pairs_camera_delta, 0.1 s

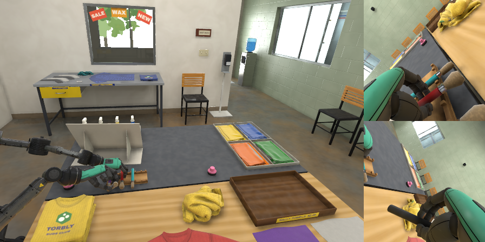R -284 260 853, 56 74 36, 52 -66 54, 10, tips 15 36 123, 24 61 125, 6 62 125, -10 43 56, -22 42 51. L -332 305 1164, 27 78 57, -93 35 -4, 11, tips 16 -36 123, 23 -62 124, 6 -62 124, -10 -42 56, -22 -42 51. Base. Camera 806, 4 -91 -41

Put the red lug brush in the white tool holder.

R: position x=+0 y=+0 z=+0 grip=-10 thumb thumb_x=+1 thumb_y=+17 thumb_z=-7 index index_x=-1 index_y=-7 index_z=-2 middle middle_x=+0 middle_y=-9 middle_z=-4 ring ring_x=+0 ring_y=+0 ring_z=+0 little little_x=+1 little_y=-1 little_z=+1 | L: position x=+0 y=-8 z=-4 grip=-11 thumb thumb_x=+2 thumb_y=-15 thumb_z=-5 index index_x=-1 index_y=+7 index_z=-2 middle middle_x=+0 middle_y=+7 middle_z=-3 ring ring_x=+0 ring_y=+0 ring_z=+0 little little_x=+0 little_y=+0 little_z=+0 | base forward=+0 left=+0 turn_left=+0.0
